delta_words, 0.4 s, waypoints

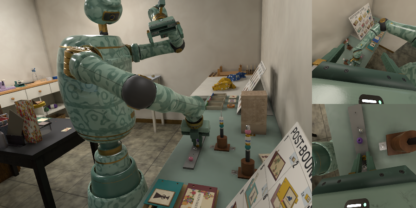R 135 428 835, 11 92 38, 95 2 -33, 14. L 46 -18 882, 11 56 -82, -99 15 -3, 110. Base. Camera 1232, -3 27 96, 99 11 0

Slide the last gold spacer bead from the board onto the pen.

R right 3 up 32 near 2 cw 2 close 4 L right 0
